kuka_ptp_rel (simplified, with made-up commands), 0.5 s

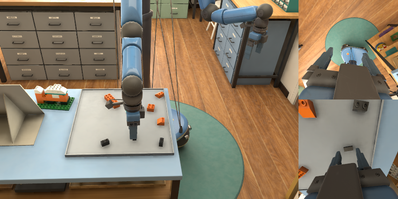R joints 39 35 50 0 -86 -95, 507 -567 904, 0 0 -100, 82 -57 0, 47. L joints 0 21 92 0 -113 0, 551 217 1007, 0 0 -100, 0 -100 0, 94. Torso joints 794. Base. Camera 1158 -1093 1698, -58 55 -60, 67 74 2

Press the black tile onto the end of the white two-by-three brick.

R: PTP_REL {A1 -0.02, A2 1.32, A3 -6.09, A4 0.01, A5 4.69, A6 0.04}
R: GRIP(21.4)
L: PTP_REL {A1 0.00, A2 -0.04, A3 0.08, A4 0.00, A5 -0.03, A6 0.00}
